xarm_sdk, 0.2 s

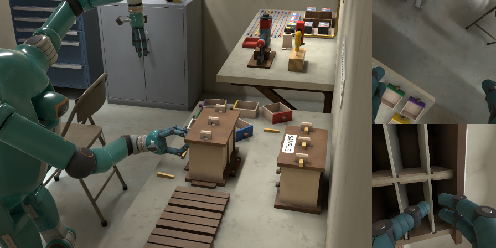R 597 13 108, 95 -20 22, -22 3 97, 11, tips 0 -14 145, 12 14 146, -12 14 146. L 352 465 284, 0 0 -100, -41 91 0, 126, tips 0 75 145, 12 -74 147, -12 -74 147. Base. Camera 763 -1442 885, -10 89 -44, 99 11 -2
right.set_servo_cartesian([597.1, 12.9, 108.4, 77.1, -0.7, 78.6])
right.set_gripper_position(74)
right.move_thumb(0.0, -14.3, 145.2)
right.move_index(11.5, 13.6, 146.4)
right.move_middle(-11.5, 13.9, 146.1)
left.set_servo_cartesian([351.9, 465.3, 284.1, -179.8, 0.2, -155.8])
left.set_gripper_position(850)
left.move_thumb(0.0, 75.1, 145.4)
left.move_index(11.5, -74.0, 146.6)
left.move_middle(-11.5, -74.0, 146.6)
base.move(0.0, 0.0, 0.0)

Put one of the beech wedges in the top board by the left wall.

right.set_servo_cartesian([592.7, 13.4, 108.3, 77.0, -0.7, 78.5])
right.set_gripper_position(81)
right.move_thumb(0.0, -14.4, 145.3)
right.move_index(11.5, 13.5, 146.5)
right.move_middle(-11.5, 14.1, 146.0)
left.set_servo_cartesian([351.9, 465.3, 284.5, -179.8, 0.2, -155.9])
